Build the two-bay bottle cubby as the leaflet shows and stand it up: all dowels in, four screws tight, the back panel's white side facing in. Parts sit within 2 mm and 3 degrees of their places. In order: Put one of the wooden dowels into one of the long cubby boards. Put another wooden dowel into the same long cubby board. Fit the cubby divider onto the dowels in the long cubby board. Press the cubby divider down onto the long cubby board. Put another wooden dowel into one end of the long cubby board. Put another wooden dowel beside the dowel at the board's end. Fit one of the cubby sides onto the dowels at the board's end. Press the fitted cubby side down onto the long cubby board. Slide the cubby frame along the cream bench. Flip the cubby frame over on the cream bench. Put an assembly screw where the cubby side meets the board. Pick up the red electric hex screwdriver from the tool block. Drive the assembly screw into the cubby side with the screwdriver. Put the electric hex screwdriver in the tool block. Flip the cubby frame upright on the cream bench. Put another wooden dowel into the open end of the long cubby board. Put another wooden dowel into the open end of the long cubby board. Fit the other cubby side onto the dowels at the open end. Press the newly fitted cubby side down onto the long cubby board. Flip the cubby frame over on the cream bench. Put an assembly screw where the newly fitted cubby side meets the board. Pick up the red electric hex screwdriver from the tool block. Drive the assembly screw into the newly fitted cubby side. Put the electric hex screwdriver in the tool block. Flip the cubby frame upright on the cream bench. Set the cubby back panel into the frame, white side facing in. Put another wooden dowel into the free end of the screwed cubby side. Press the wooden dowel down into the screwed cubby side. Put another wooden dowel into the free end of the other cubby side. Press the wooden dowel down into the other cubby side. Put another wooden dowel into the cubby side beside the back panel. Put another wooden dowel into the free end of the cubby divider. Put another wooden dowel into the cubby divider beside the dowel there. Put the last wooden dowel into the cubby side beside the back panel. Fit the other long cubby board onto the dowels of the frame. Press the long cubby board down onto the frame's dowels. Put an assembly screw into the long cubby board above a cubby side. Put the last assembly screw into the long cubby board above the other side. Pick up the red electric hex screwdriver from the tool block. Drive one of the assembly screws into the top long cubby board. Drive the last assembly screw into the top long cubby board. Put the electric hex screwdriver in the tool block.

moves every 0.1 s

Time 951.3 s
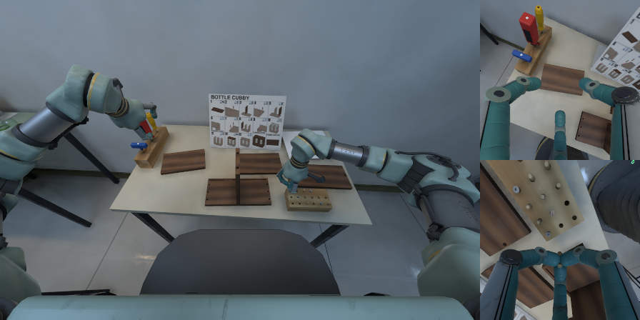C549 R551642343500600500411500455001t500491631i507504631m493505631e611575304 L418585372491580560565459564064t500540646i535480646m465480647e374564293 E500549

R473500525
R473504525
R474508524500501500500
R475513522
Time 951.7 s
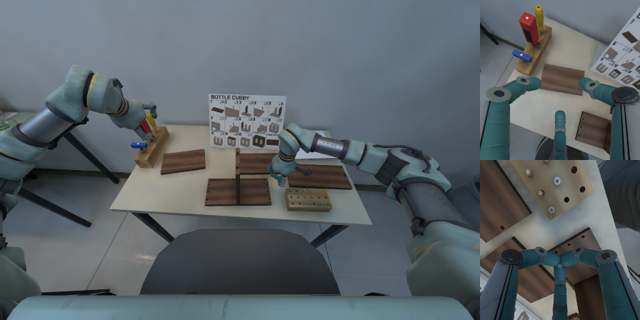C549 R543644352500600499411500455001t500491631i507504631m493505631e602576311 L418585372491580560565459564064t500540646i535480646m465480647e374564293 E500549

R477518521
R480523518501501500500
R484527515
R488530511
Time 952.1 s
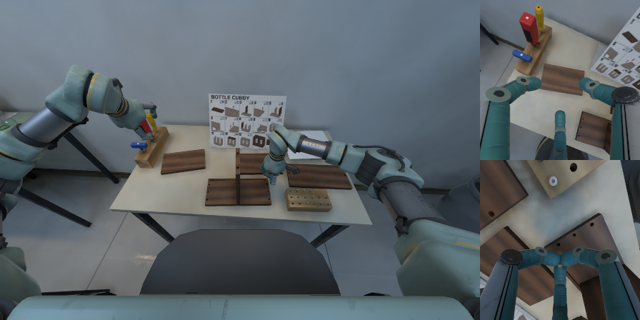C549 R536651358500600500410500456001t500491631i507504631m493505631e592580315 L418585372491580560565459564064t500540646i535480646m465480647e375564293 E500549

R492532507
R495527504
R498517501
hold
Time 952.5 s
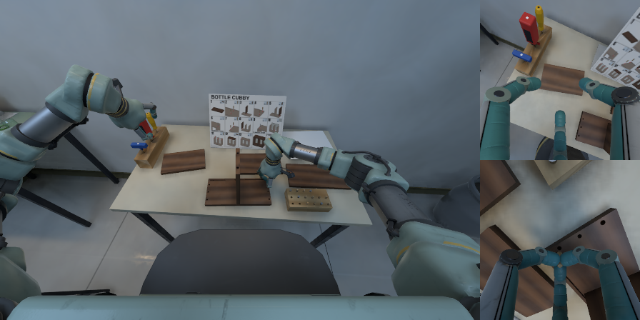C549 R535659359500600500410500456002t500491631i508504631m493505631e588586315 L418585372491580560565459564064t500540646i535480646m465480647e375564293 E500549

hold
hold
hold
R501503498
R501507498
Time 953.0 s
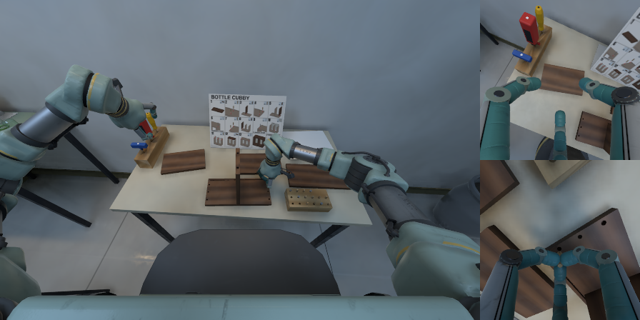C549 R535660359500600500410500456002t500491632i508504632m492505632e588586314 L418585372491580560565459564064t500540646i535480646m465480647e375564293 E500549

R501509499
R501508500
R501505499
R502503498
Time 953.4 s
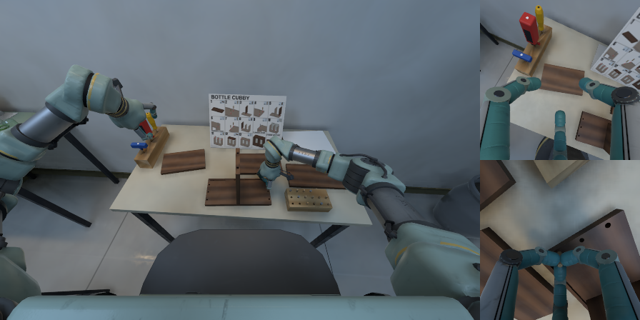C549 R535663359500600500410500456002t500491632i508504632m492505632e587588314 L418585372491580560565459564064t500540646i535480646m465480647e375564293 E500549

hold
R501502499
R501506499
R501511499
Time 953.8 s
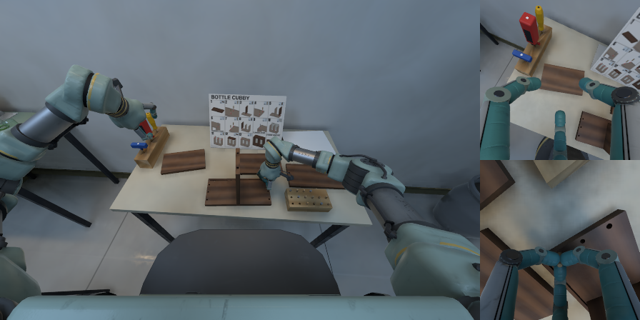C549 R535664359500600500410500456002t500491632i508504632m492505632e587588314 L418585372491580560565459564064t500540646i535480646m465480647e375564293 E500549

R501514499
R501515499
R501513499
Ri474485470m526485470
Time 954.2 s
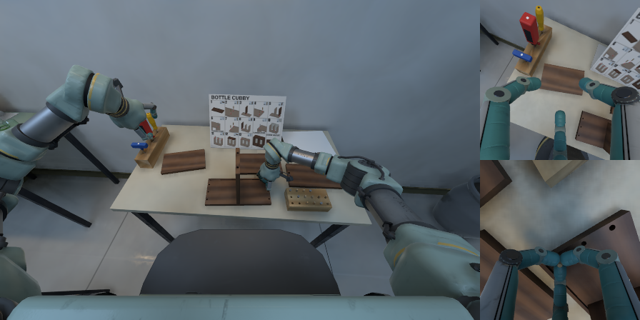C549 R535665360499600501410500457002t500491632i508504632m492505632e586589315 L418585373491580560565459564064t500540646i535480646m465480647e375565294 E500549

hold
R501510499
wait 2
R501505499
R501501499t500516487i479488479m521488479
R501500499t500506496i491495494m509495494
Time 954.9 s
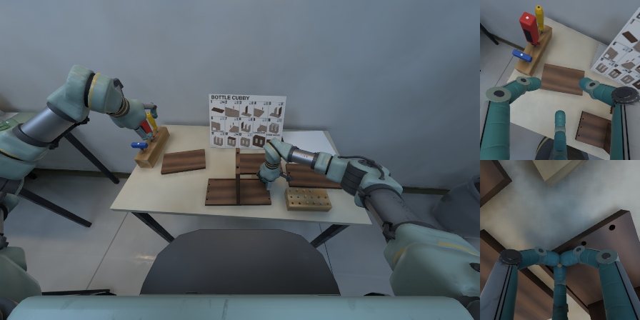C549 R535665360500600500410500457003t500490632i508504632m492505632e586589314 L418585373491580560565459564064t500540646i535480646m465480647e375565294 E500549

Rt500499500i500500501m500500501
R501500499t500498500i501501500m499501500
Rt500496500i502502500m497502500
Rt500496500i503502500m496502500
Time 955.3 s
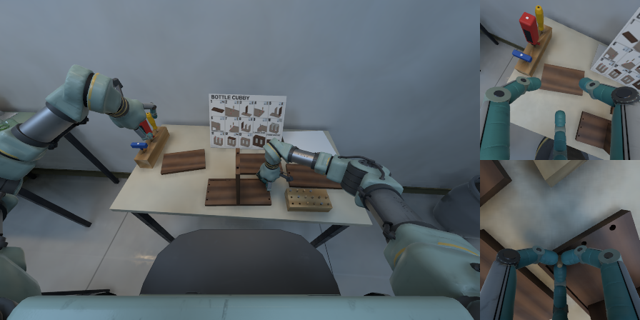C549 R535665359500600500410500456008t500487632i510505632m490506632e586589313 L418585372491580560565459564064t500540646i535480646m465480647e375564293 E500549

Rt500493500i506504500m493504500
Rt500496500
hold
Rt500500501m499501501
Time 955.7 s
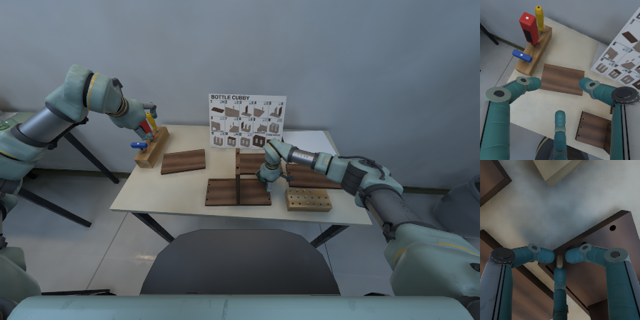C549 R535666359500600500410500456020t500482632i515509632m484509632e586589313 L418585372491580560565459564064t500540646i535480646m465480647e375564293 E500549

R501496499
R501485499
R501472499
R502460499
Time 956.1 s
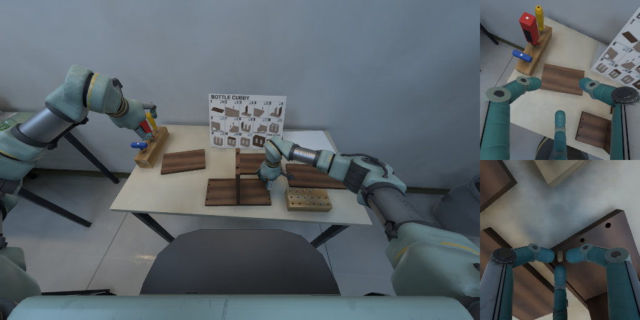C549 R535661359500600500410500456020t500482633i516509632m485509633e587587314 L418585372491580560565459564064t500540646i535480646m465480647e375564293 E500549

R503456497
R506457494
R511460491
R517466486
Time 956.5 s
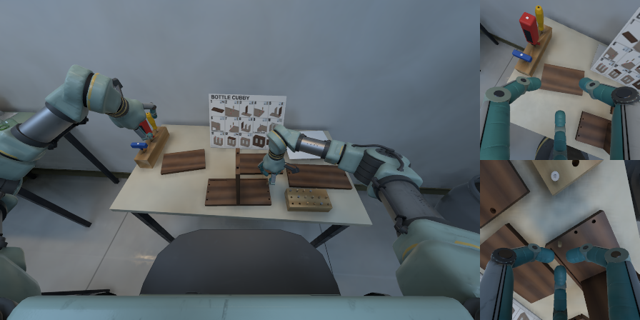C549 R537648358500600500410500456020t500482633i516509632m485509633e592580315 L418585372491580560565459564064t500540646i535480646m465480647e375564293 E500549

R522471483500499500500
R526478479
R529485477
R531491476
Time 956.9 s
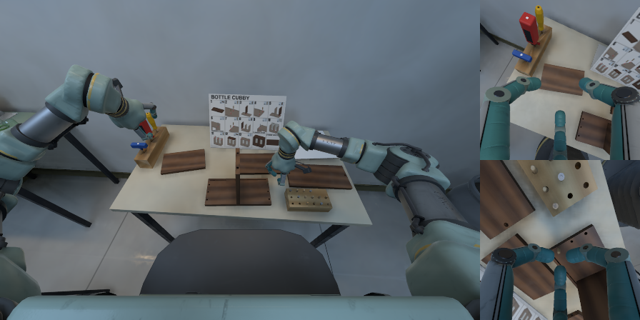C549 R544641352500600501410500456020t500482633i516509632m485509633e601575312 L418585372491580560565459564064t500540646i535480646m465480647e374564293 E500549

R532495475499499500500
R532498474
R532501474
R532505474
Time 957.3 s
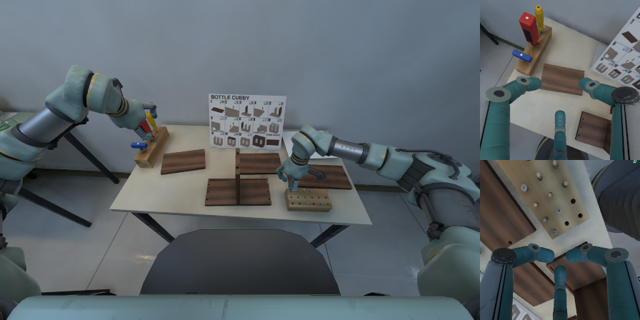C549 R554641344500600500411500455020t500482633i516509632m485509633e611574305 L418585372491580560565459564064t500540646i535480646m465480647e374564293 E500549

R532507474
R531509475500499500500
R531510476
R530513477
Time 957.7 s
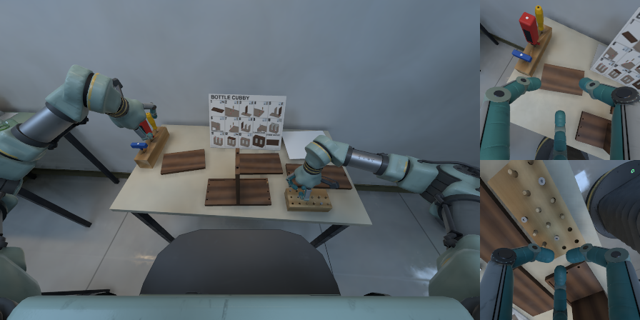C549 R564644336500600500411500454020t500482633i516509632m485509633e620575297 L418585372491580560565459564064t500540646i535480646m465480647e374564293 E500549

R528515478
R524518480500499500500
R520518483
R513514488
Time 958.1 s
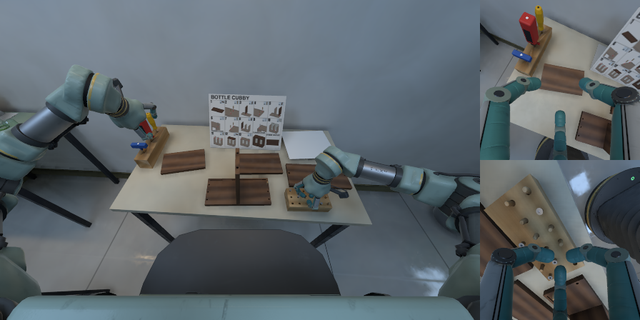C549 R571650331500600500411500454020t500482633i516509632m485509633e625576289 L418585372491580560565459564064t500540646i535480646m465480647e374564294 E500549

hold
R503502497
hold
hold
R500499499
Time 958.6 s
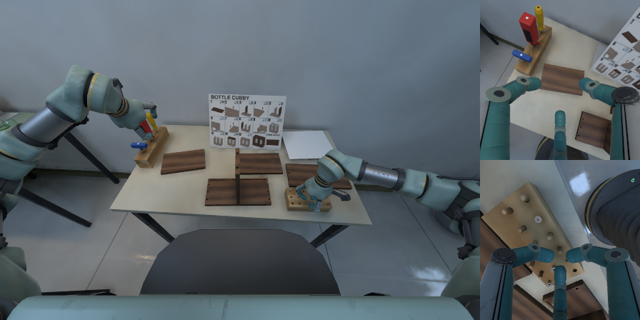C549 R573651330500600500412500453020t500482633i516509632m485509633e627577287 L418585372491580560565459564064t500540646i535480646m465480647e374564294 E500549

R500500499
R499506500
R499513500
R499519500
R500520499
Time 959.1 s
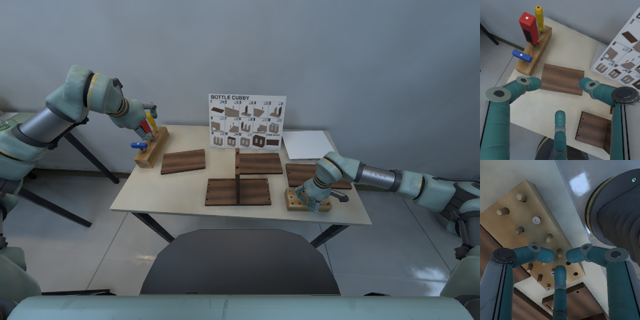C549 R572655330500600500411500453020t500482633i516509632m485509633e626579287 L418585372491580560565459564064t500540646i535480646m465480647e374564294 E500549

R500514499
hold
hold
hold
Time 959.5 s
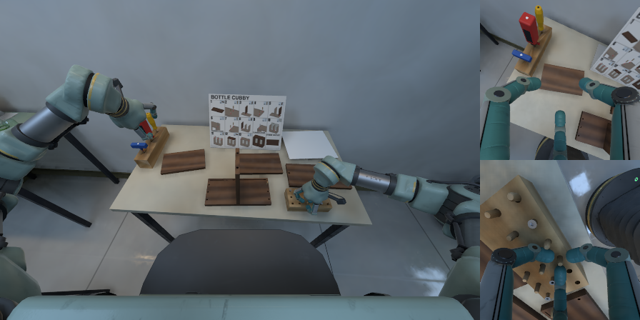C549 R572659330500600500411500453020t500482633i516509632m485509633e625581287 L418585372491580560565459564064t500540646i535480646m465480647e374564294 E500549

Rt500505500i497498501m504497500
Ri496498501
Rt500505500i496498500m504497500
Rt500505500i495497500m505497500
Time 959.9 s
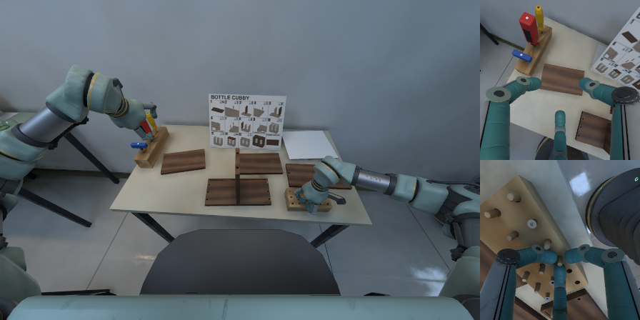C549 R572659330500600500411500453011t500487633i513507633m488507633e625581287 L418585372491580560565459564064t500540646i535480646m465480647e374564294 E500549

Rt500505500i495497500m505497500
Rt500505500m505497500
Rt500500499i499499499m501499499
Rt500508493i488493490m512493490
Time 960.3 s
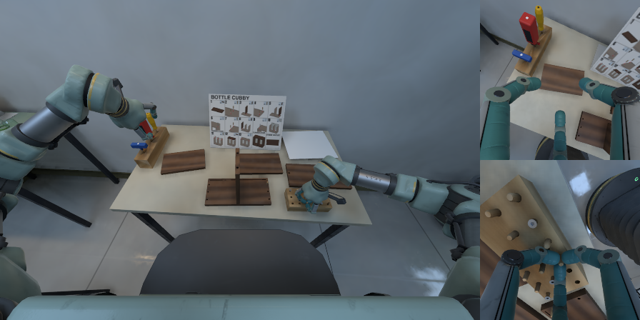C549 R572658330500600500411500453005t500491634i510506634m491505634e625580287 L418585372491580560565459564064t500540646i535480646m465480647e374564294 E500549

Rt500516485i478487477m521488477
Rt500522480i473485468m527485468
R500498499t500521481i474485470m526486470
R500490499
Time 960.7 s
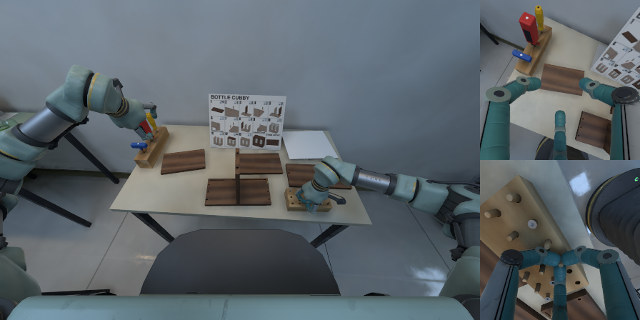C549 R572659330500600500411500453002t500492632i509505632m492504632e625581287 L418585372491580560565459564064t500540646i535480646m465480647e374564293 E500549

R500480499
R499470499
R497465500
R490468502
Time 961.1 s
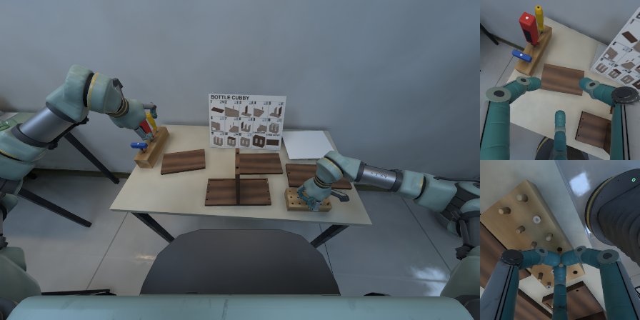C549 R572652330500600500411500453002t500492632i509505632m492505632e626577287 L418585372491580560565459564064t500540646i535480646m465480647e374564293 E500549

R482473504
R474479506
R470483507500501500500
R467487507
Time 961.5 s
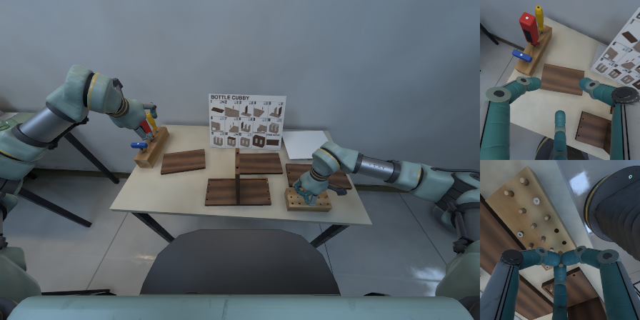C549 R566644332500600500411500454002t500492632i509505632m492505632e623575292 L418585372491580560565459564064t500540646i535480646m465480647e374564294 E500549

R466490507
R465493507500501500500
R465496508
R465500508
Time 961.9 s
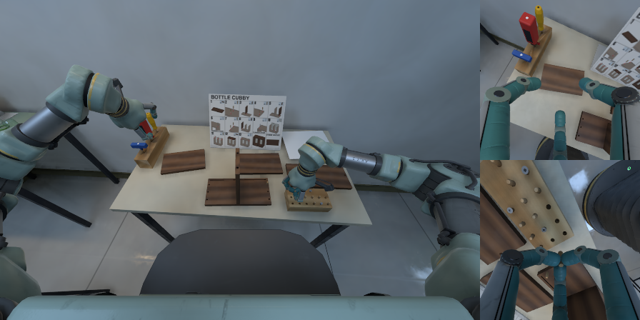C549 R555642334500600500411500455002t500492632i509505632m492505632e616576300 L418585372491580560565459564064t500540646i535480646m465480647e374564293 E500549

R465503508e471505523
R466507507500501500500
R468510507
R470515506
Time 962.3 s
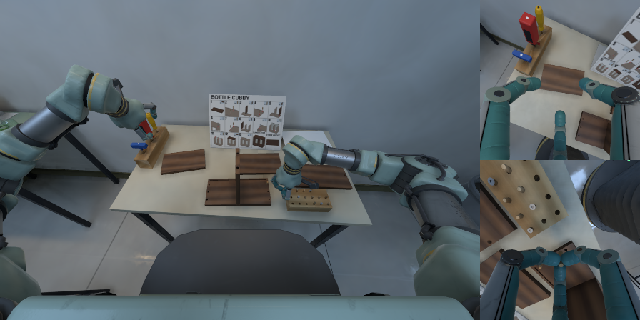C549 R544644337500600500410500455002t500492632i509505632m492505632e607578306 L418585372491580560565459564064t500540646i535480646m465480647e374564293 E500549

R473520505
R478525504
R483529503
R489532502
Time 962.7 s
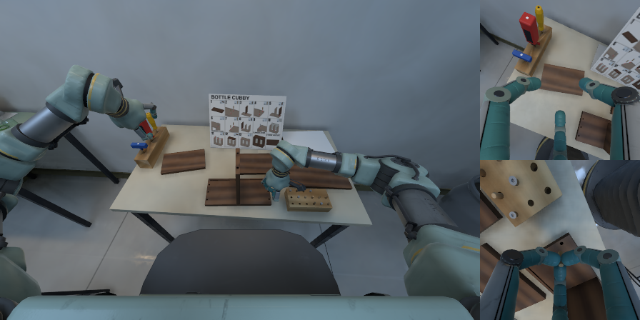C549 R537651339500600500410500456002t500492632i509505632m492505632e600583309 L418585372491580560565459564064t500540646i535480646m465480647e375564293 E500549

R493531501501501501500
R497522499
R498512499
hold
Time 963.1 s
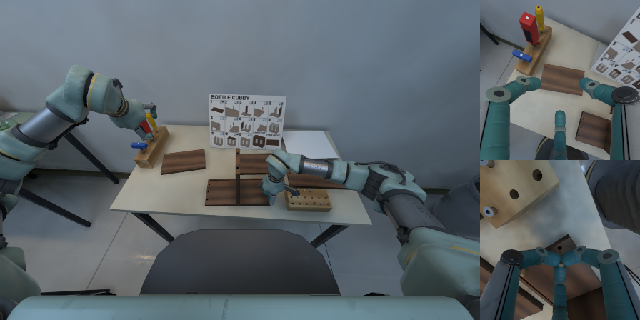C549 R534659339500600500410500456002t500492632i509505632m492505632e597589308 L418585372491580560565459564064t500540646i535480646m465480647e375564293 E500549

hold
R501499499
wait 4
R502499499
hold
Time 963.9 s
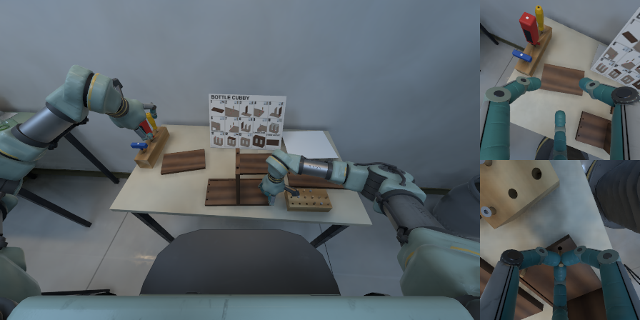C549 R534660340499600500410500457002t500492632i509505632m492505632e597589308 L418585372491580560565459564064t500540646i535480646m465480647e375564293 E500549

hold
hold
hold
R500502499500500499500
